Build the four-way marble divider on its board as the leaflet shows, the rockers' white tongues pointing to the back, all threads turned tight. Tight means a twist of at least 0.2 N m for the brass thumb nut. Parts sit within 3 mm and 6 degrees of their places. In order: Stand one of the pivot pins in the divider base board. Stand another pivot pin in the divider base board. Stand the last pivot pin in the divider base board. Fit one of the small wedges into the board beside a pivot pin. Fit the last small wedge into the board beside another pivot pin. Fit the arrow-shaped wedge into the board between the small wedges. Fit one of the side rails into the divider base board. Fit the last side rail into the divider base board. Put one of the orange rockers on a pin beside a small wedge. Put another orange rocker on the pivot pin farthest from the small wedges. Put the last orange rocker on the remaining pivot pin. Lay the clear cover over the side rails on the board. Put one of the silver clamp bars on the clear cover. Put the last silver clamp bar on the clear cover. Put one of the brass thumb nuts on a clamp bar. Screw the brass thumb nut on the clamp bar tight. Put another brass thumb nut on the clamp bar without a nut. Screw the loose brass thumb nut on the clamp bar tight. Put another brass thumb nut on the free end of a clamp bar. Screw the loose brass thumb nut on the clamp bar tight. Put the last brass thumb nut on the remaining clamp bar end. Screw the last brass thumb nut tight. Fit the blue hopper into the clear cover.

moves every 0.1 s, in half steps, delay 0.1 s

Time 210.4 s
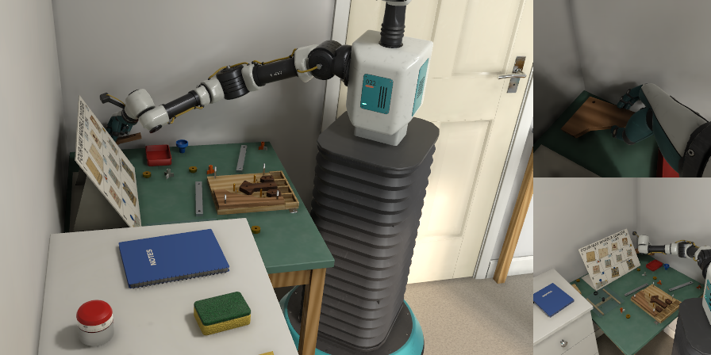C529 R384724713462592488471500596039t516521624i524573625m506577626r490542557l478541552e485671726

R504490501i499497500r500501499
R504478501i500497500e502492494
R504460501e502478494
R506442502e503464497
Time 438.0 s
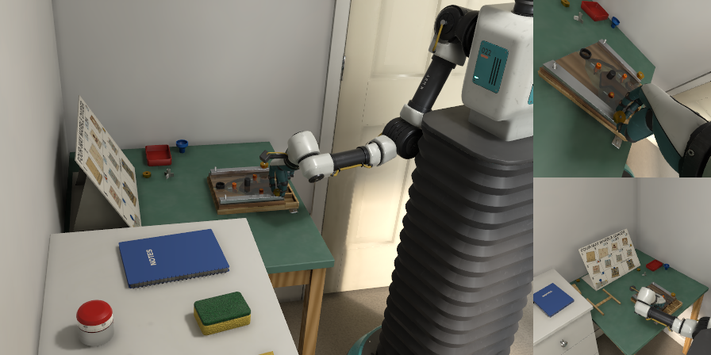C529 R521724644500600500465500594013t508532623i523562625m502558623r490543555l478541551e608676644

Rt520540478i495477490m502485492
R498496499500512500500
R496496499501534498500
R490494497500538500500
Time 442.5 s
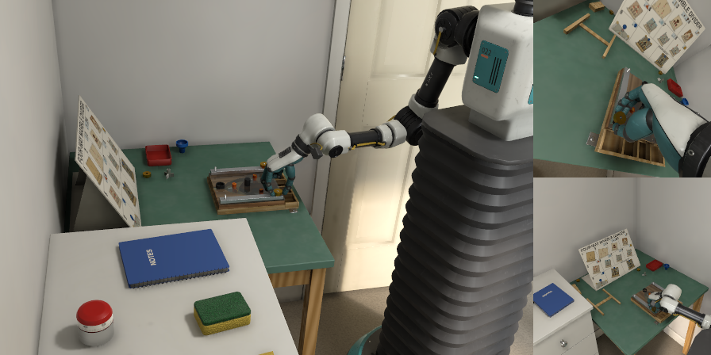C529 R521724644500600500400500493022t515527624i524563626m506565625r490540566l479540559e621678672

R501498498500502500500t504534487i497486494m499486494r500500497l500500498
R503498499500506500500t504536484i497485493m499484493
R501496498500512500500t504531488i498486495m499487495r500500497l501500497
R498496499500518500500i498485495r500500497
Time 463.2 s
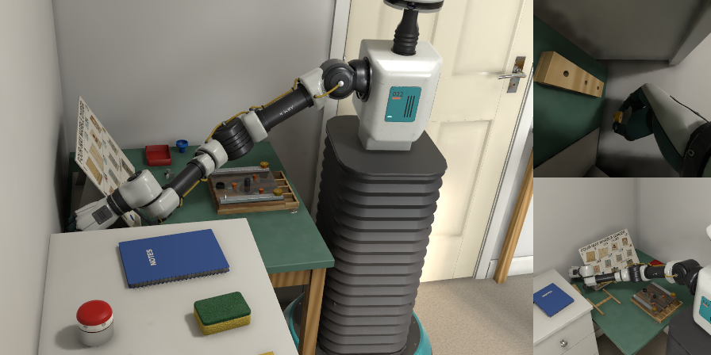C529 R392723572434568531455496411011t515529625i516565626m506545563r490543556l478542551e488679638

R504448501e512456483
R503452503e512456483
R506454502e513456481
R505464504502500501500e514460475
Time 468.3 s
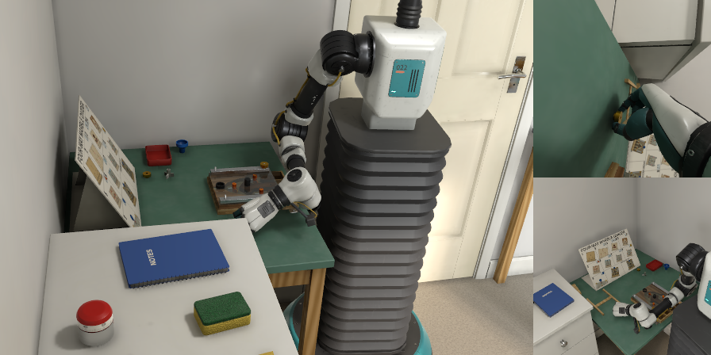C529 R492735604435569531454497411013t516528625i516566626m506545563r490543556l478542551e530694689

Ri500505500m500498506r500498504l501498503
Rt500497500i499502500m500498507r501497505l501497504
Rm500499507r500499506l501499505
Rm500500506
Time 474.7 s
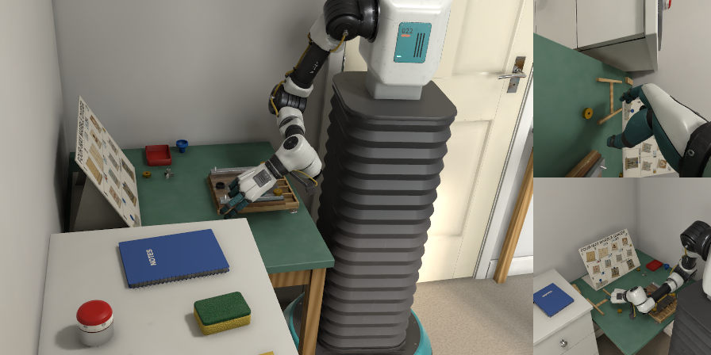C529 R492715604452581533441497419075t515503625i524592627m506595625r490541566l478539559e525670687

R494528504459550457500t500513500i500491499m500488500
R494526504457546463500t500511500i500491500m500488500l501500500
R497522503461542471500t500503500i500489500m500490500
R499516504467534479500t500502500i500494500m500495500
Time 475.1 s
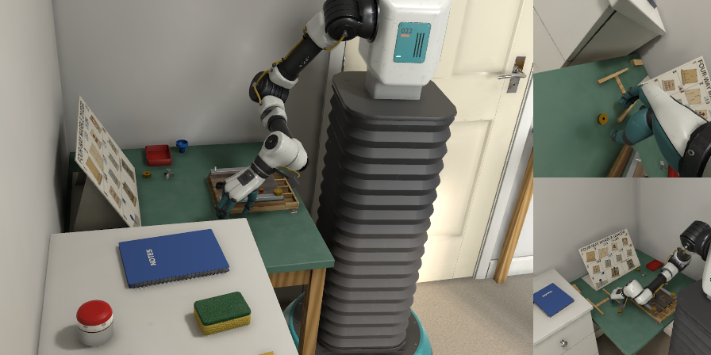C529 R491721604487598518417499444051t515516625i524583625m506580626r490541566l478539559e511661689

R499512502475526486500t500502500i500495500m500497500
R500506500485514493500t500503499i500498499m500497499
Rt501514497i499492499m500492498r500500498l500500499
Rt500505499i500497499m500498499r500499500l500500501
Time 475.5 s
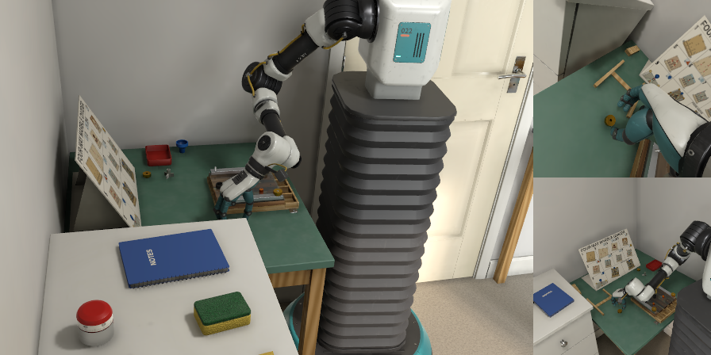C529 R491725604500600501408500461041t515519625i524576625m506574625r490541566l479539559e507657692

Rt500498501i500500501m500502501l500500501
Rr500500501l500500501
R501510498t500495501
R500534500498500499500
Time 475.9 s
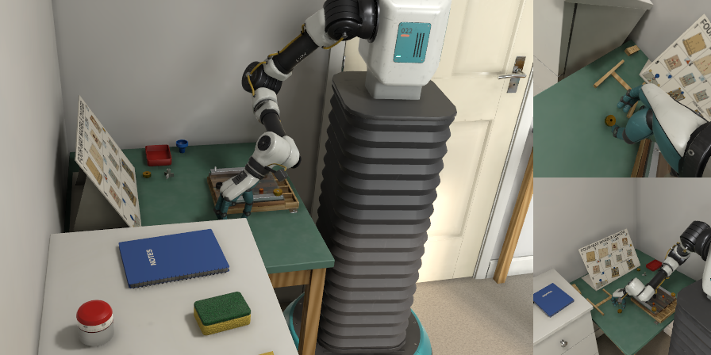C529 R491725604500600501408500461037t515522624i523574626m506573625r490540566l479539560e507656692

R500550500
R502548501
R503532499
R503514499
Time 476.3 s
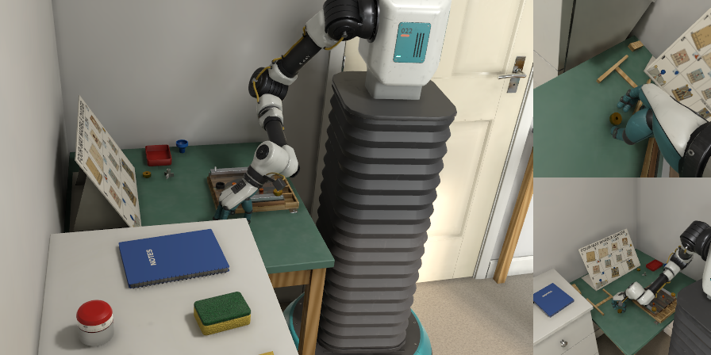C529 R491733604500600500408500461039t515520625i523574626m506573625r490540566l479539560e513661692

hold
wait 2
Rt500507500i500493500m500495500
hold
Rt500506500i500493500m500495500
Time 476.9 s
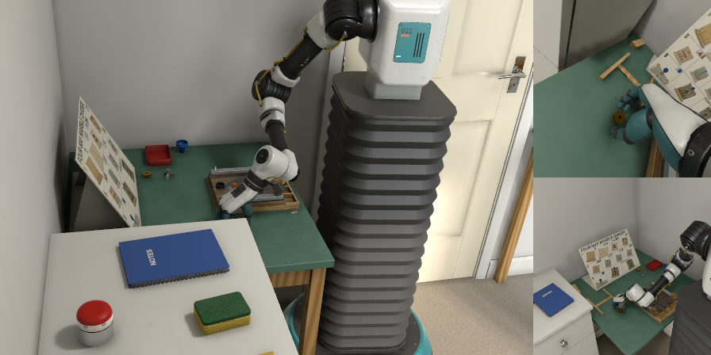C529 R491735604500600500408500461036t515521625i523573626m506572625r490540566l479539560e514662692

Rt500505500i500493500m500495500
Rt500505500i500493500m500495500
Rt500505500i500493500m500495500
Rt500500499i500498499m500495500
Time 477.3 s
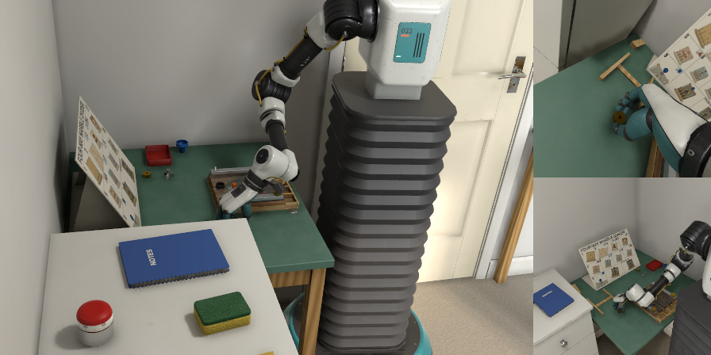C529 R491735604500600500408500461022t515528625i524564626m506565626r490540566l479539560e514662692

Rm500497500
Rt501508498i499494498m500498499r500500499l500500499
Rt501510498i499493499r500500497l500500497
Rt501509499i500494499m500500499
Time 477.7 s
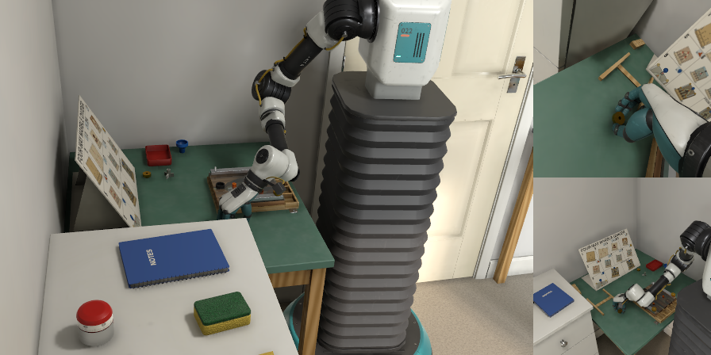C529 R491735604500600500408500461021t515527624i524563626m506562626r490540566l479539560e514662692

Rm500499499r500500497l501500497
Rt501507499r500501498l501501498
Rr500501498
hold
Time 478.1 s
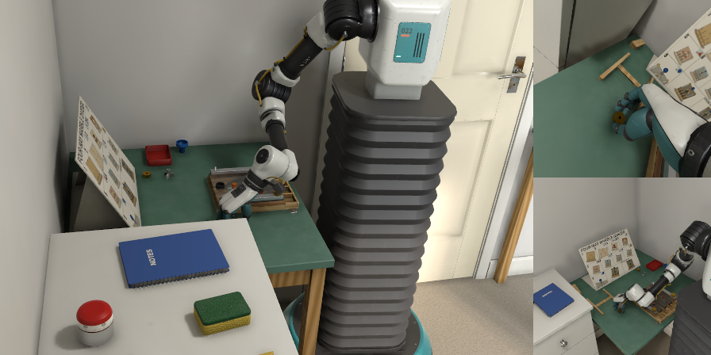C529 R491735604500600500408500461020t514528625i525562626m506563625r490540562l479539556e514662692

R503494499
R503470497
R505442491
R512422475t502508498r500500499l500500499
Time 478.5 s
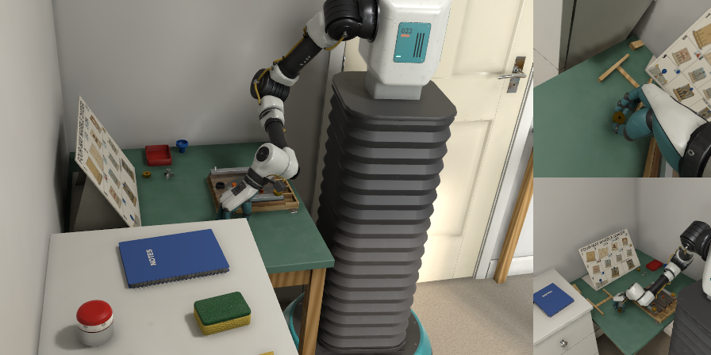C529 R491732604500600499408500461020t514528625i525562626m506563625r490541561l479540556e513661692

R519420460i498494498m500498499
R522428452t502509498
R519446460r499501499l500500499
R512470475
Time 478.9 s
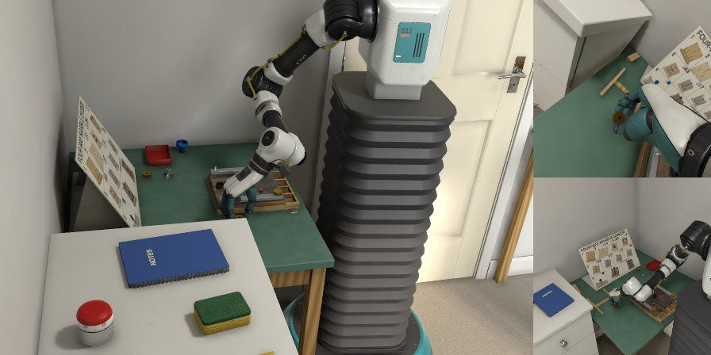C529 R494717597500600499408500461019t515528625i524562626m506563625r490541560l479540555e507659688

hold
hold
R502498501
hold
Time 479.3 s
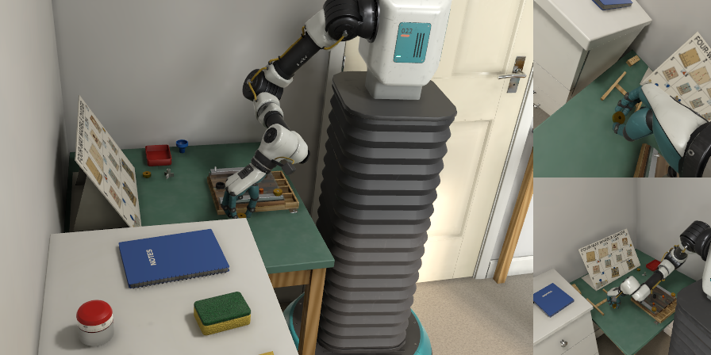C529 R495715595500600500408500461019t515528625i524562626m506563625r490542560l478540554e508660685

B500500498
B500501491
B501503482
B502504471
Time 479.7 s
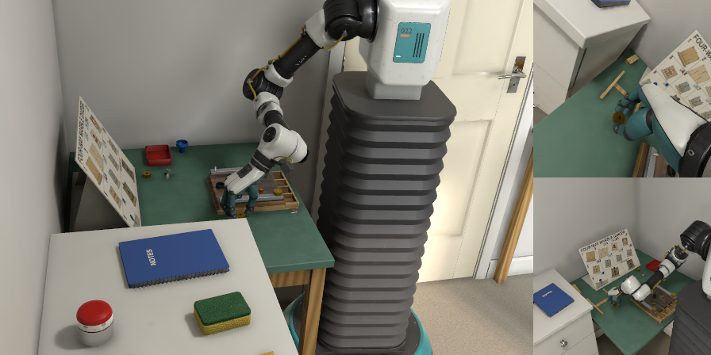C529 R494715597500600500407500462019t515528625i524562626m506563625r490542560l478540554e508660686

B502505462
B502506452
B503508444
B504509437
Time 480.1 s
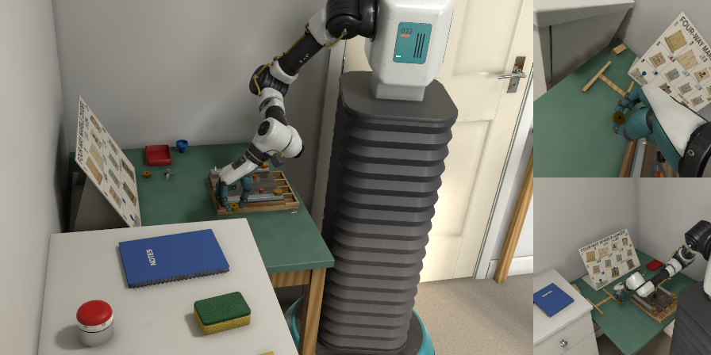C529 R489715609500600500404500473019t515528625i524562626m506563625r490542560l478540554e513660696

B504510431
B504510425
B505511420
B505511418
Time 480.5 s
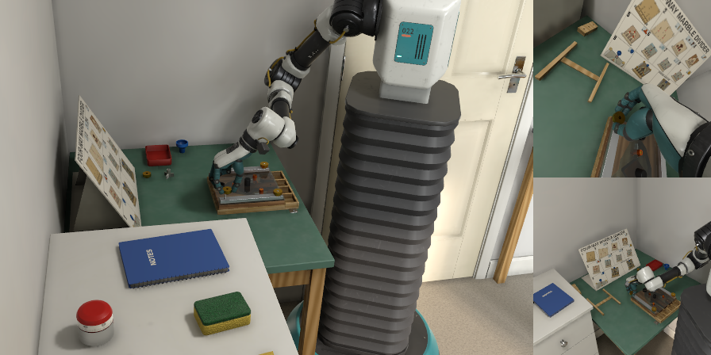C529 R484715632500600499400500493019t515528625i524562626m506563625r490542560l478540554e524660711

B505511415
B505511415
B505511416
B505511416
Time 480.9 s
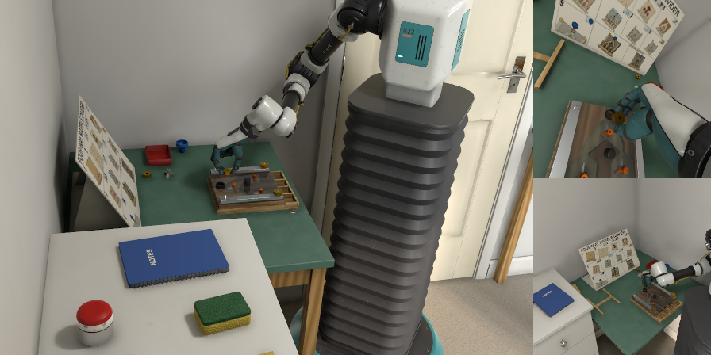C529 R483715660500600499402500518019t515528625i524563626m506563625r490542560l478540554e541660727

B505511421
B504511425
B504509431
B504508438
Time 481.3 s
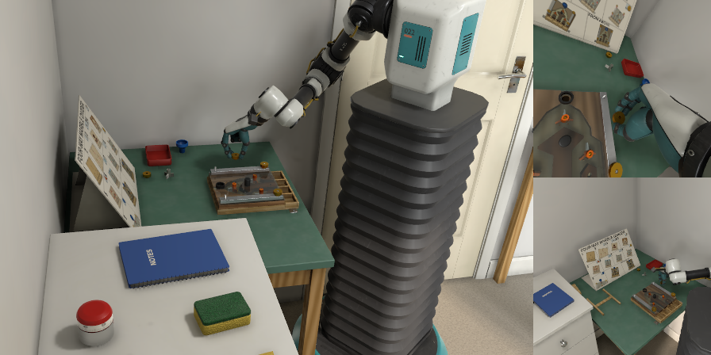C529 R489715685500600499408500539019t515528625i524563626m506563625r490542560l478540554e561660737

R499498497 B503507445
B502507453
B502505462
B502504472
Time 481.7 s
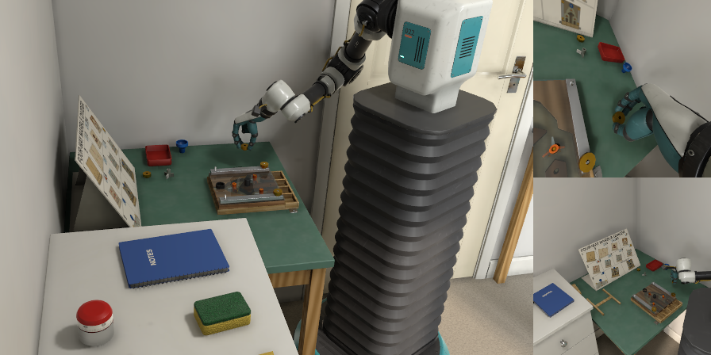C529 R496715701500600499415500553019t515528625i524562626m506563625r490542560l478540554e576660742

B501502482
B500501491
hold
hold
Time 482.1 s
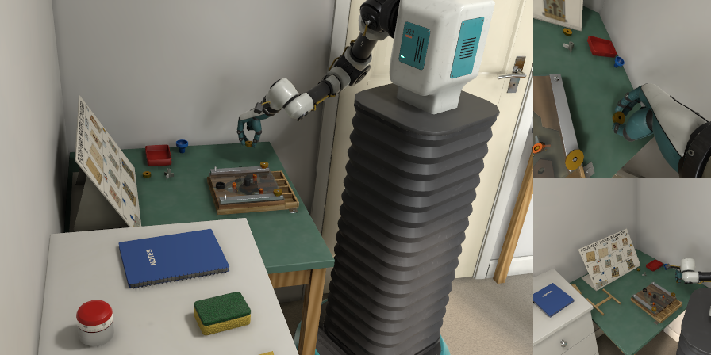C529 R499715706500600499418500557019t515528625i524562626m506563625r490542560l478540554e582660743

hold
hold
R486498466
R471500434500496500500
